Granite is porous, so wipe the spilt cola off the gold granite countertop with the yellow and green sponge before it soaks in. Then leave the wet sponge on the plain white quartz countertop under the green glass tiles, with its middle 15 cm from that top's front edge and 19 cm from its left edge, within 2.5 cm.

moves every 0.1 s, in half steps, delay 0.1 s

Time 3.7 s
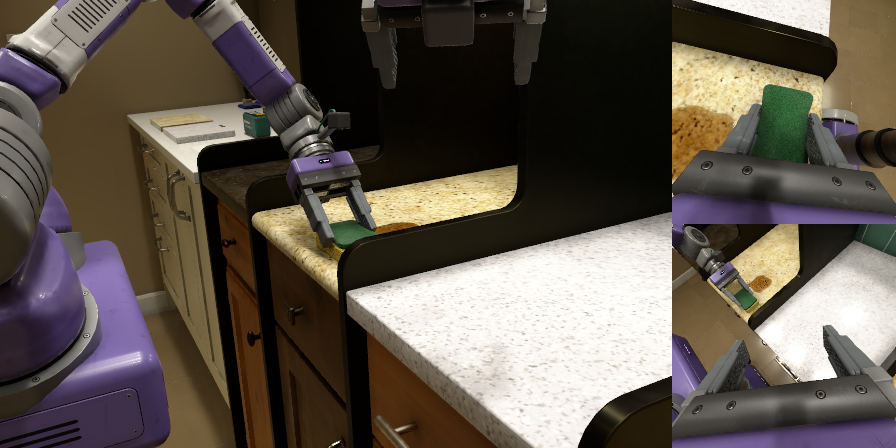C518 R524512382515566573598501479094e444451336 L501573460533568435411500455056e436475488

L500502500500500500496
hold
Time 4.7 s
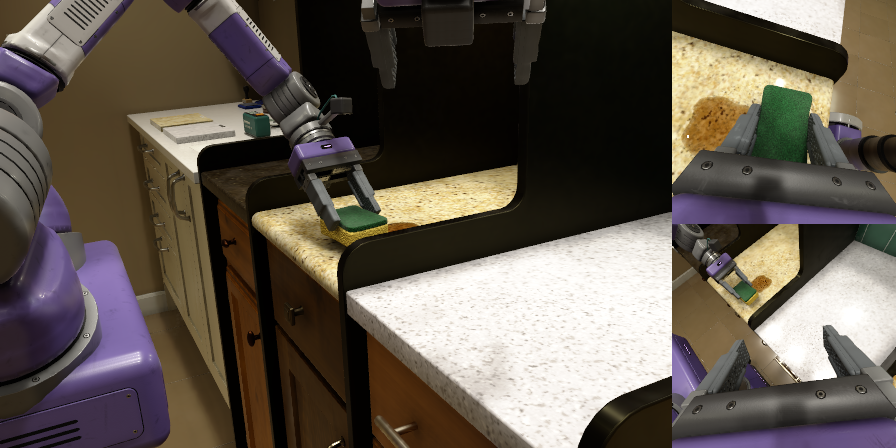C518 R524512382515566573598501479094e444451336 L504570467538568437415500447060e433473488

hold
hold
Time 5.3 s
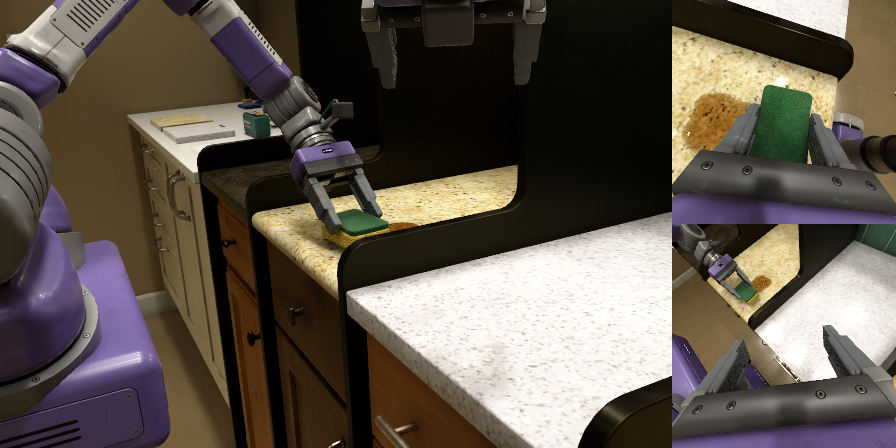C518 R524512382515566573598501479094e444451336 L504571467539568438415500447054e434475489

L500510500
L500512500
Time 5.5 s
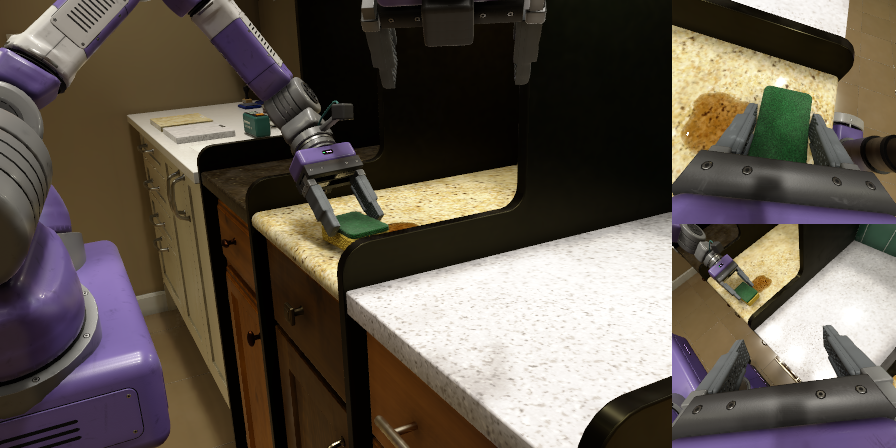C518 R524512382515566573598501479094e444451336 L504571467539568438415500447065e434475489

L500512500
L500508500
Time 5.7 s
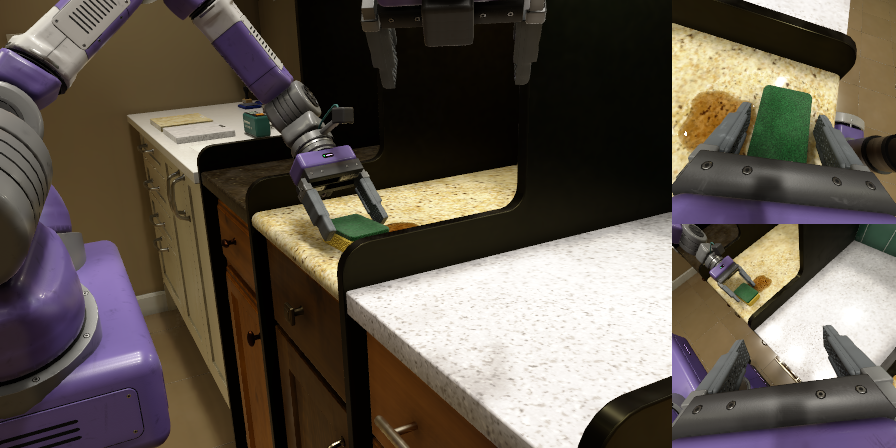C518 R524512382515566573598501479094e444451336 L504573467539568438415500447080e435476490

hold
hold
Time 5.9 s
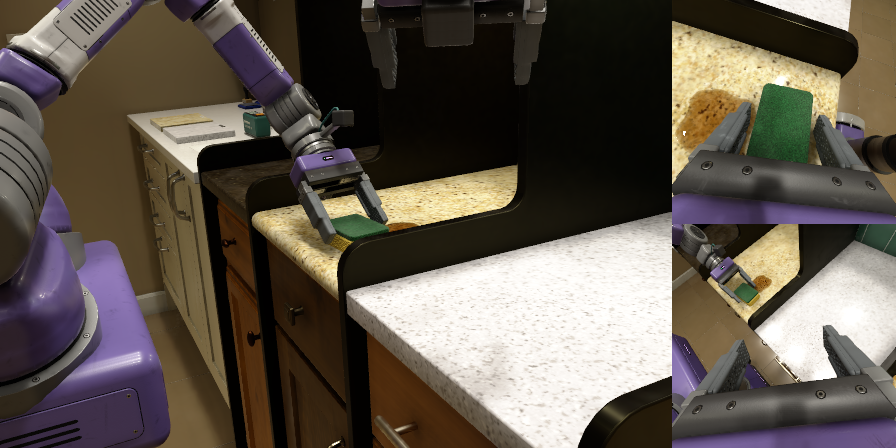C518 R524512382515566573598501479094e444451336 L504574467539568438415500447080e435476490

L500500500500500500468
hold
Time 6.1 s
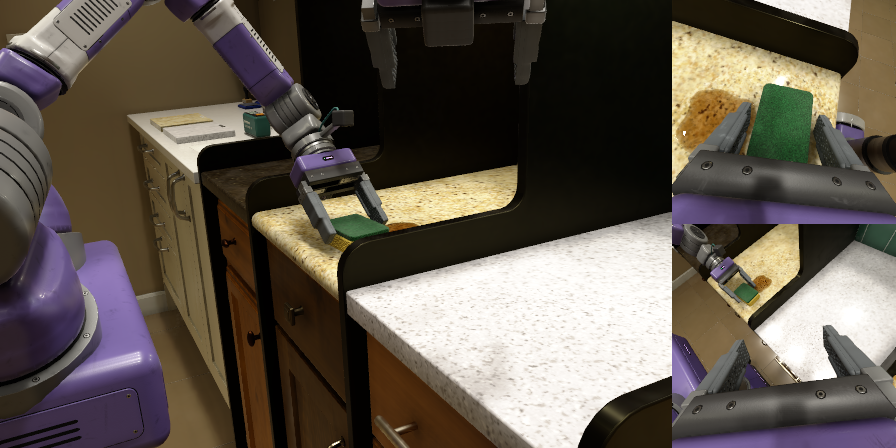C518 R524512382515566573598501479094e444451336 L504574467539568438415500447080e435476490

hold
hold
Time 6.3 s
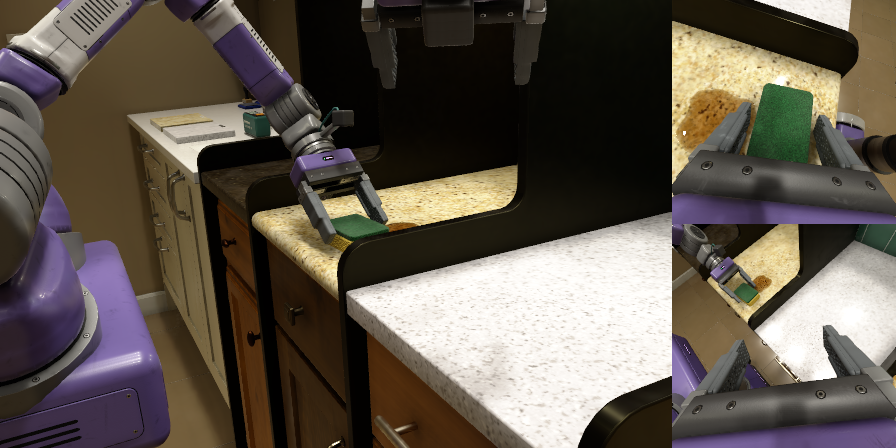C518 R524512382515566573598501479094e444451336 L504574467539568438415500447076e435476490

hold
hold
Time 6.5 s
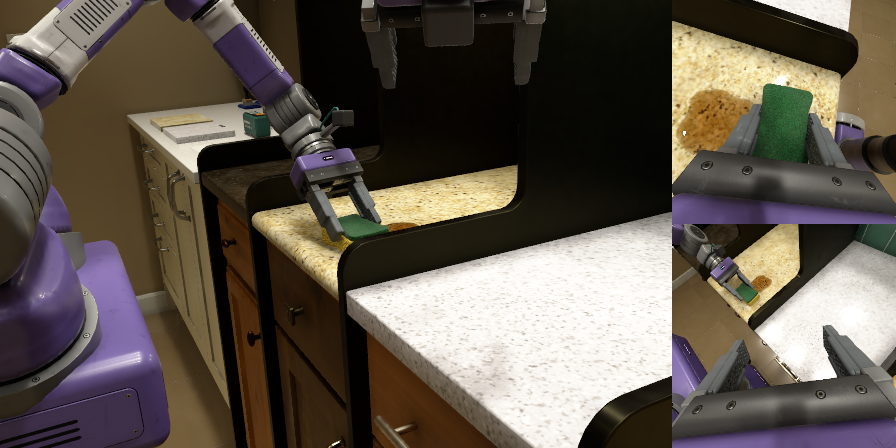C518 R524512382515566573598501479094e444451336 L504573467539568438415500447051e435476490

hold
hold
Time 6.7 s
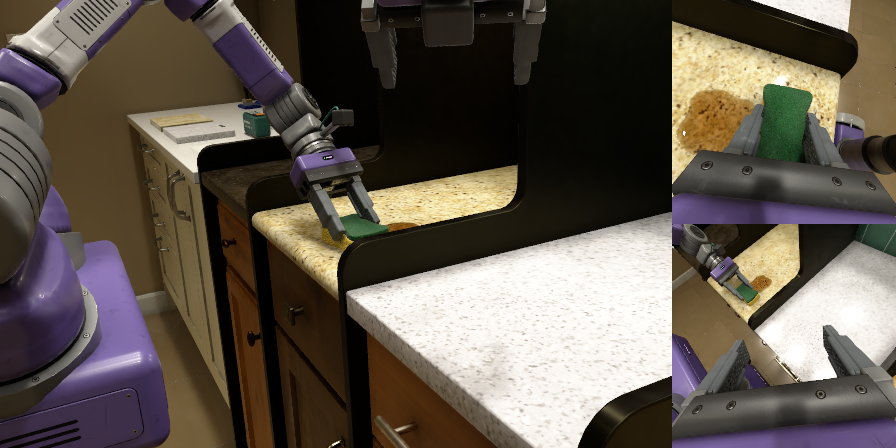C518 R524512382515566573598501479094e444451336 L504573467539568438415500447050e435476490

hold
hold
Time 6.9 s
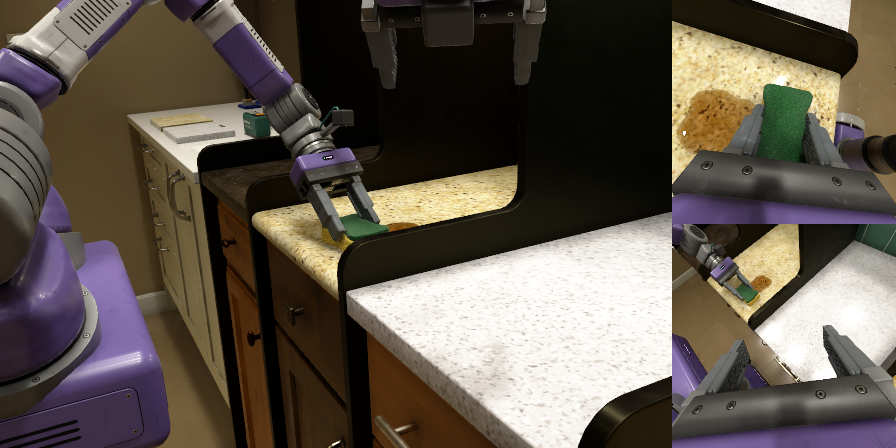C518 R524512382515566573598501479094e444451336 L504573467539568438415500447050e435476490

L505506510
L509510524
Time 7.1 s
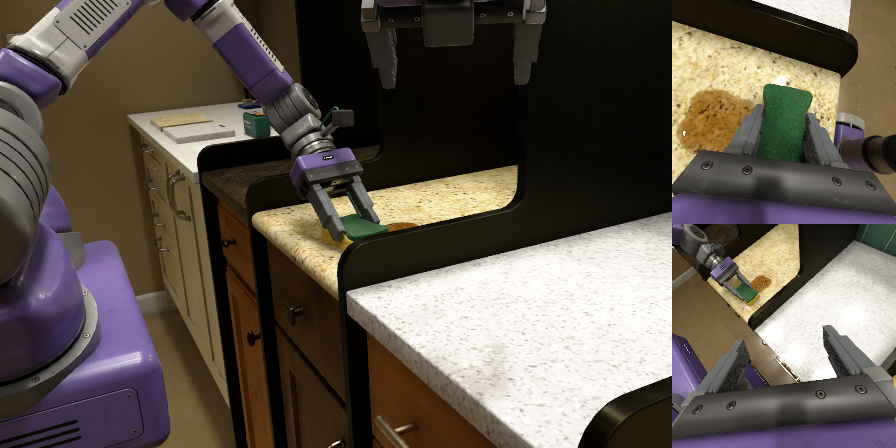C518 R524512382515566573598501479094e444451336 L504573467539568437415500447050e435476490

L515508543502498501500
L521506560
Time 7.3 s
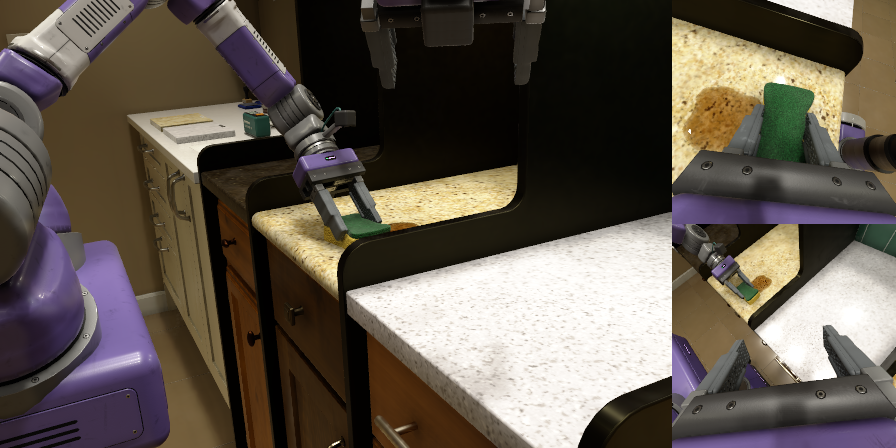C518 R524512382515566573598501479094e444451336 L505574470539568437415500447050e436478491

L524504570
L524506570500498500500
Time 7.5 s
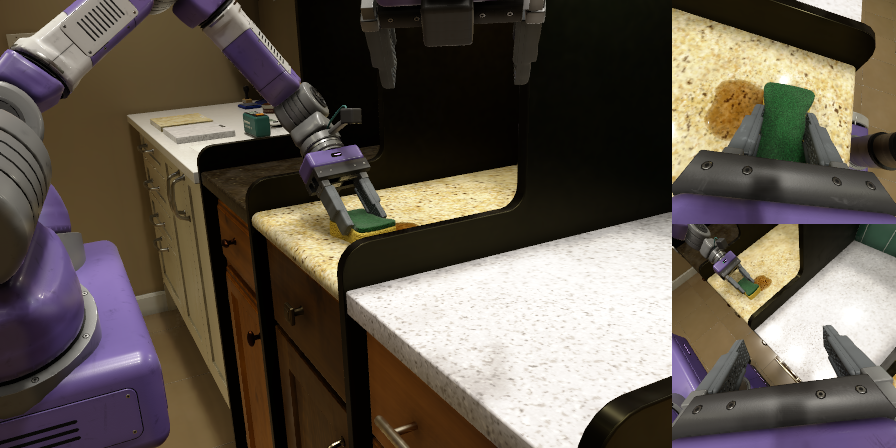C518 R524512382515566573598501479094e444451336 L508574477539568438415500447050e437480492

L533504562500496500500
L543504553
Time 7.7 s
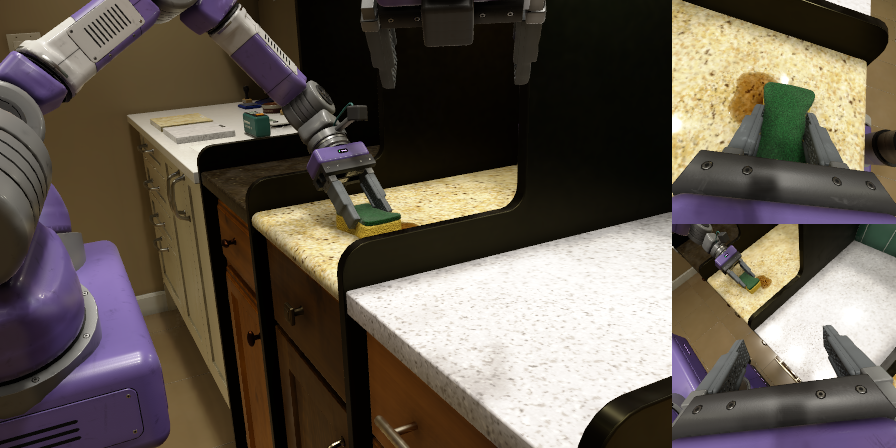C518 R524512382515566573598501479094e444451336 L511574484539568438416500446050e439483493

L555506538
L564506518502498501500
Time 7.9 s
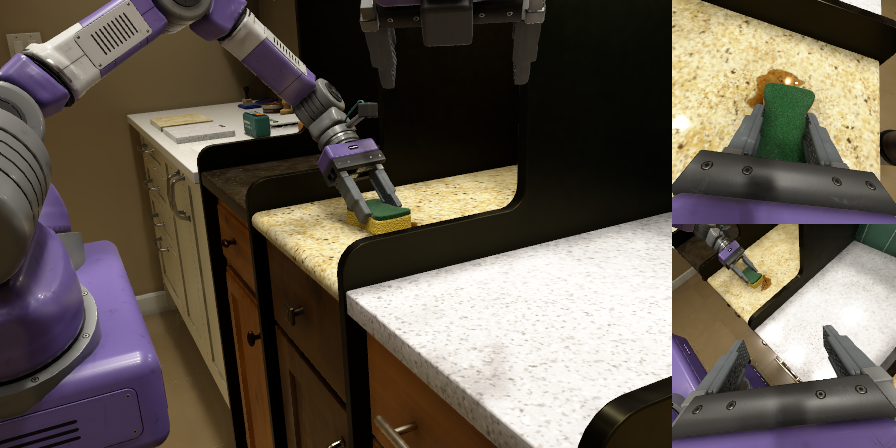C518 R524512382515566573598501479094e444451336 L516574489540568438416500446050e441487494

L565504491
L560504468
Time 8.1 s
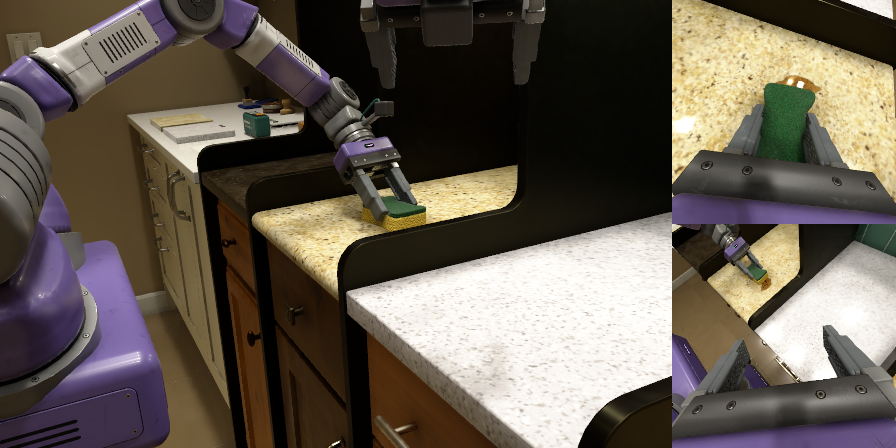C518 R524512382515566573598501479094e444451336 L522574490540568438416499445050e445492494

L543504449501498498500
L524504436501496498500
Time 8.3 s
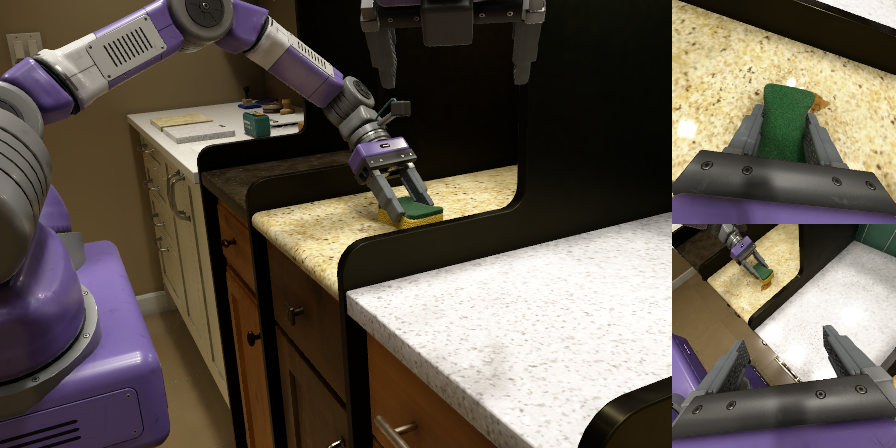C518 R524512382515566573598501479094e444451336 L528574486540568439416500445050e449495492

L498504434
L475504436
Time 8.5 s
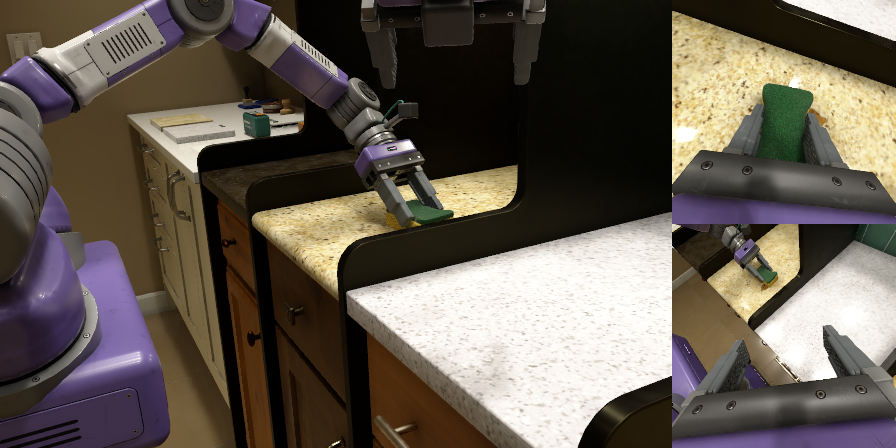C518 R524512382515566573598501479094e444451336 L530574479541568439417500444050e450493489

L456504451
L441504469499498502500
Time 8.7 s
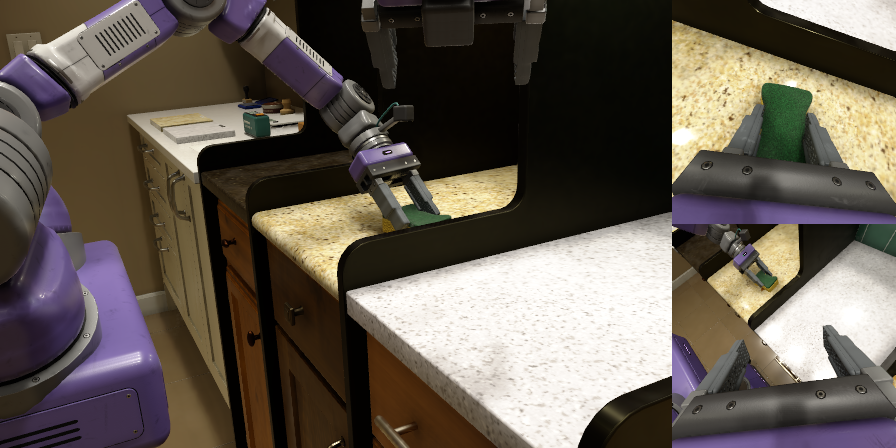C518 R525512382515566573598501479094e444451336 L526574473542568440417501444050e448488488

L436504495
L440504520
